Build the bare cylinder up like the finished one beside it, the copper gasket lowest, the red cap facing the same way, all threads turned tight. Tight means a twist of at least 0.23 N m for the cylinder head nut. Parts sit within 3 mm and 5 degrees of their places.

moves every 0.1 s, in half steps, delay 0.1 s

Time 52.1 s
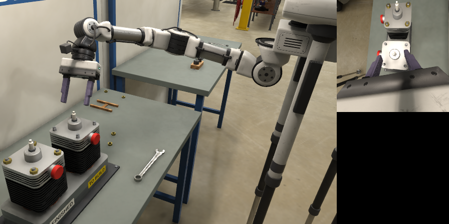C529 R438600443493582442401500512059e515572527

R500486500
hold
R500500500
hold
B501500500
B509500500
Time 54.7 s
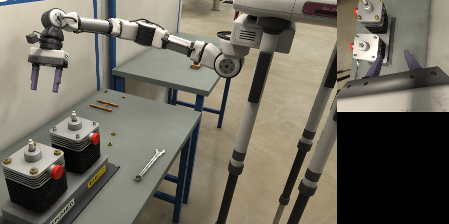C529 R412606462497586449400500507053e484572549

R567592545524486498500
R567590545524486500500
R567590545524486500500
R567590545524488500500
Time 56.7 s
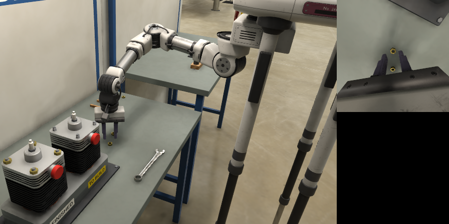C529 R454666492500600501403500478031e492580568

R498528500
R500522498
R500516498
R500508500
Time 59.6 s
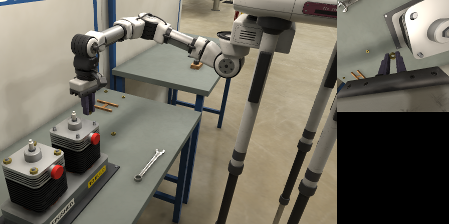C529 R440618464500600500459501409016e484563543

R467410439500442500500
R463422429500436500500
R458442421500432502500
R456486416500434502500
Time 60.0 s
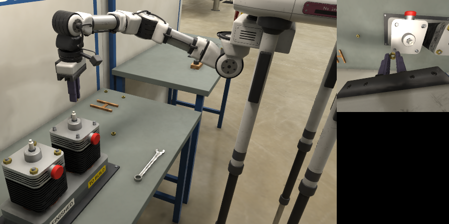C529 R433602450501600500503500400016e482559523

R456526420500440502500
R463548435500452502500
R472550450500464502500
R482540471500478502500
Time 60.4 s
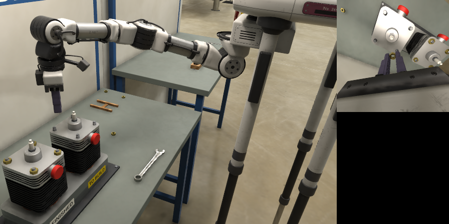C529 R426608436501600500538500407016e482565505

R489528485500490502500
R494514496
hold
hold
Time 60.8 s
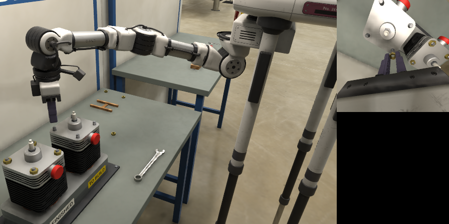C529 R424612434500600500542500409016e482567502

hold
R500502500
R502508500
R502512500
R500512500500500498500
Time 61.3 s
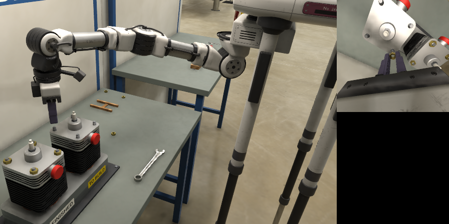C529 R425613434500600500542500409016e482568503

R498512500
R500512500
R500512500
R500510502
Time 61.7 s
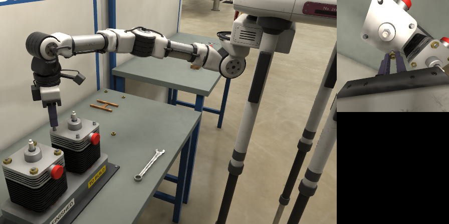C529 R424616434501600500542499409016e482569503

R500512500
R500512500
R500512500
R500512502
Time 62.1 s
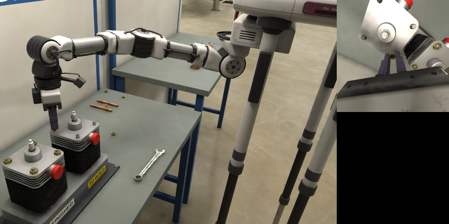C529 R424618434501600500542500409016e481570503

R500512500
R500508500
hold
hold
R500502500500548500500
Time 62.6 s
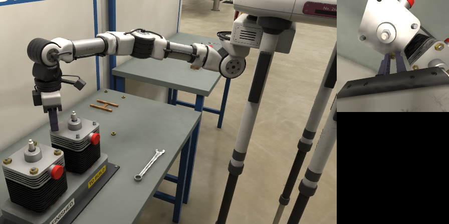C529 R424619434501600500542500409016e481571503

R500500500500596500500
R500500500500620500500
R500500500500622500500
R502500500500622500500
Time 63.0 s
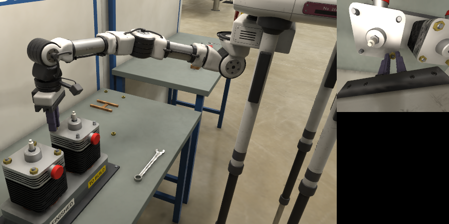C529 R424619434501600500489500401016e481570503

R502500500500622500500
R502500500500622498500
R502500500500622498500
R502500500500622500500
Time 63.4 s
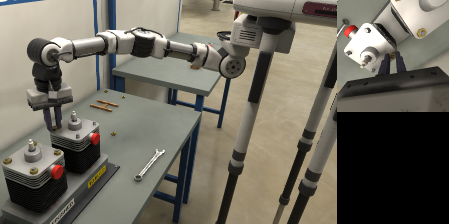C529 R424620434501600500411501454016e482569503

R502500500502622500500
R502500500502622498500
R502500500500622500500
R502500500500622500500
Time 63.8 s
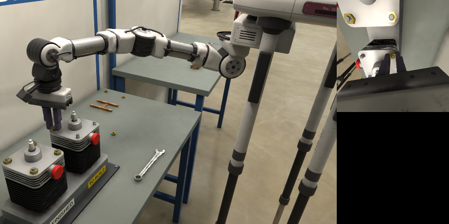C529 R424620434501600500408501539016e482568503

R502500500500622498500
R502500500500622498500e504486496
R502500500500622500500
R502500500500622500500
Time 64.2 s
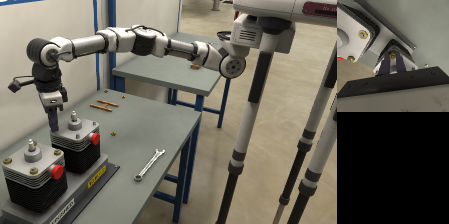C529 R424620434501600500470501595016e482566503

R502500500500622498500
R502500500500622498500
R502502500500622500500
R502502500502622500500
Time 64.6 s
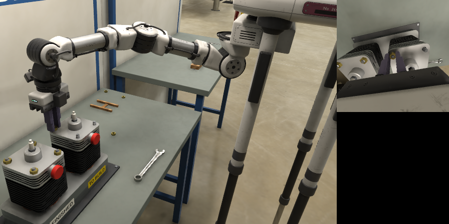C529 R424620434501600500554500584016e483564503

R502502500500622498500
R502502500500622498500
R502502500500614500500
R502502500502574500500
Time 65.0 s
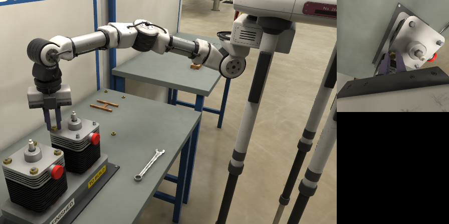C529 R424620434501600500599499513016e483562502

hold
R502500500500504498500
hold
hold
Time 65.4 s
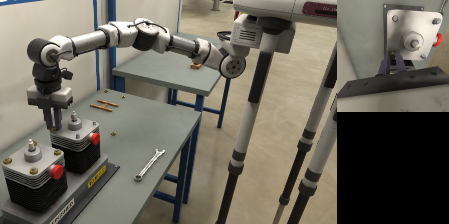C529 R424620434501600500600499491016e484562502

R502500500500500500510
hold
hold
hold
R498500500500492500500
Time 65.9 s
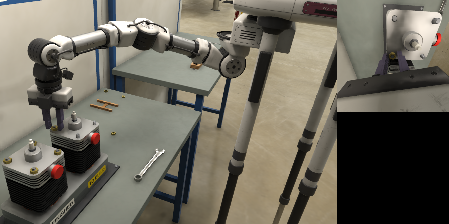C529 R425620434501600500600499491026e484562502

R498500498500450500500
R500500498500406500500
R500500500500384500500
R500500500500380500500
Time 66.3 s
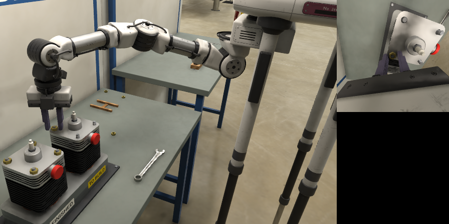C529 R424620434501600500594499534026e483563502

R500500500500378500500
R500500500500378500500
R500500500500378500500
R500500500500378500500
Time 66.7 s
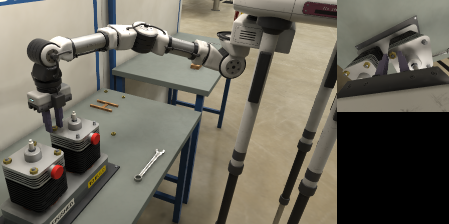C529 R424620434501600500535500594026e483565502

R500500500500378500500
R500500500500378500500
R500500500500378500500
R500500500500378500500
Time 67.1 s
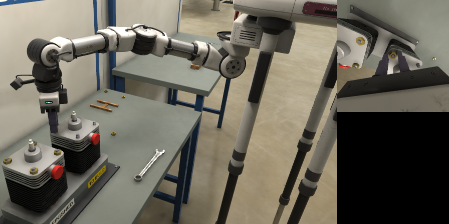C529 R424620434501600500451500587026e482567503

R500500500500378500500
R500500500498378498500
R500500502500378498500
R500502500500378500500
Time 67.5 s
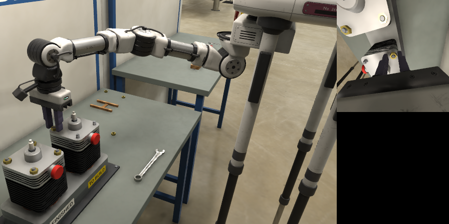C529 R424620434501600500402501518026e482569503

R500500500500378500500
R500500500498378500500
R500500500498378500500
R500500500500378500500
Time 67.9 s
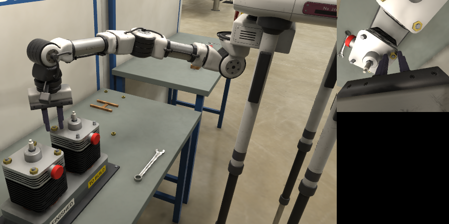C529 R425620434501600500423501436026e481570504

R500500500500378500500
R500500498500378500500
R500500500500378500500
R500500500500384500500
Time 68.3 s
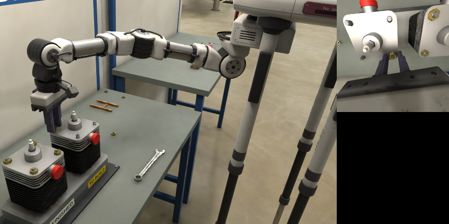C529 R424620434501600500499500400026e481571503

R500500500500426500500
R500500500500470500500
hold
hold
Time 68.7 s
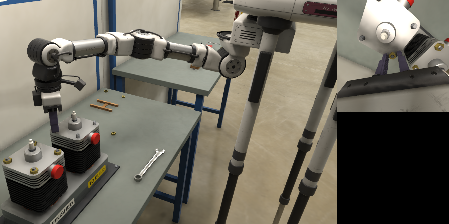C529 R424620434501600500542499409026e481571503

hold
hold
R500500500500502500474
hold
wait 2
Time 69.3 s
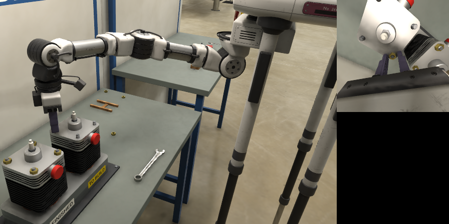C529 R424620434501600500542500409018e481571503

hold
hold
R500500500500526500500
R500500500500572500500
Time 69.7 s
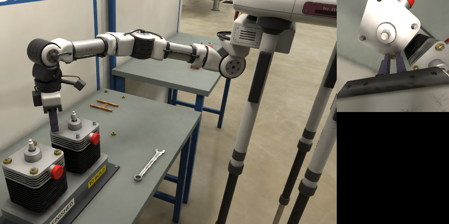C529 R424620434501600500536500407016e481571503

R500500500500606500500
R500500500500620500500
R500500500500622500500
R500500500500622500500
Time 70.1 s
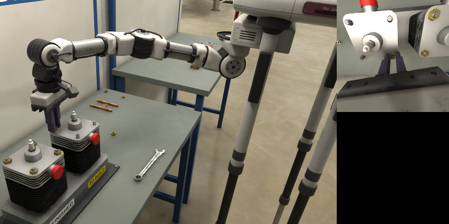C529 R424620434501600500457500410016e481571503

R500500500500622500500
R500500500500622500500
R502500500500622500500e500488498
R502500500500622500500
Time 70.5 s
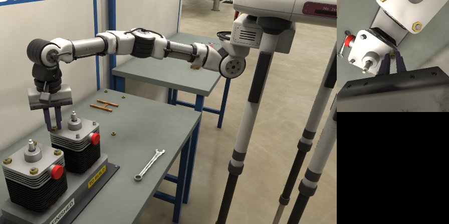C529 R424620434501600500403501474016e481569503

R502500500502622500500
R502500502500622498500
R502500500500622500500
R502500500502622500500
